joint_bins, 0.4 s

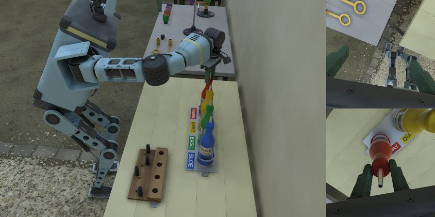R joints 129 27 -88 65 -85 100 -101, 630 -210 220, 1 -1 -100, -64 -76 0, 31. L joints 15 134 35 103 135 -92 33, 421 327 379, 0 0 -100, 0 -100 0, 110. Torso joints 371. Base. Camera 347 -1322 945, 5 78 -63, 100 -6 1

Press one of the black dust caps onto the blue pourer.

130 128 129 127 129 130 127 106 128 128 128 128 128 128 128 255 128 128 128 128
